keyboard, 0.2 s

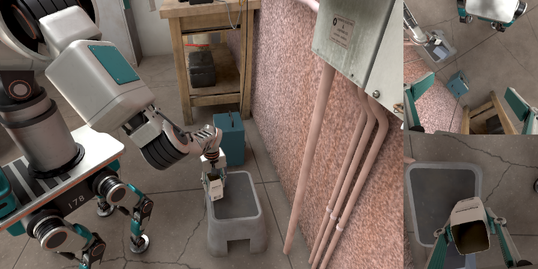R -16 807 718, 0 100 0, -96 0 -29, 61. L -240 144 982, 0 100 0, -74 0 67, 144. Camera 1129, -5 59 80, 100 9 0

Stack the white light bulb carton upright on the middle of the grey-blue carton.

R> r46 x3
